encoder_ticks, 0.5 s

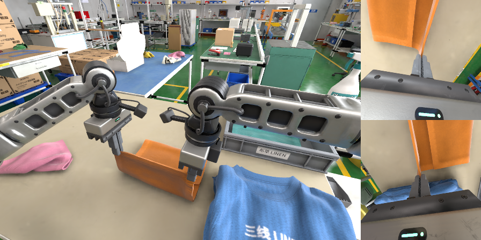R joints 91 2 -89 91 -87 85 -2, 373 91 113, -2 9 -100, 100 0 -2, 3. L joints 46 60 -32 114 -101 115 -49, 381 314 113, -4 0 -100, -100 1 4, 3. Torso joints 357. Base. Head 20 34. Camera 123 30 448, 77 28 -57, 34 -94 0
3087,2076,1030,3078,1056,3018,2026,3,2567,2727,1679,3347,894,3361,1494,3,357,0,0,2048,2277,2440

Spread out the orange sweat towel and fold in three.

3069,2075,1052,2925,1077,3010,1869,1,2758,2671,1484,3160,910,3343,1436,0,357,0,0,2048,2277,2440
